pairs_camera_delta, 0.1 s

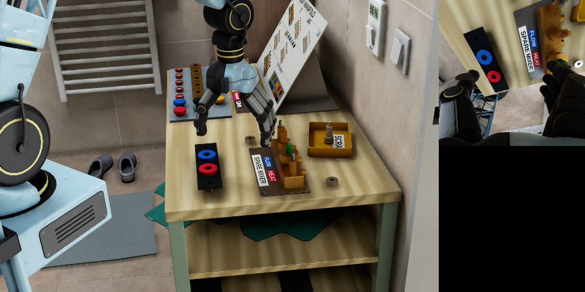R 36 -37 1325, 6 88 48, 96 9 -28, 136, tips 0 -81 177, 30 78 179, 0 78 178, -30 78 178. Camera 724, -6 -88 -47

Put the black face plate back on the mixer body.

position x=-43 y=+25 z=+19 rotation rx=-0.8 ry=-12.0 rz=-6.4 grip=-16 thumb thumb_x=+0 thumb_y=+7 thumb_z=+0 index index_x=+0 index_y=-10 index_z=+0 middle middle_x=+0 middle_y=-11 middle_z=+0 ring ring_x=+0 ring_y=-11 ring_z=+0
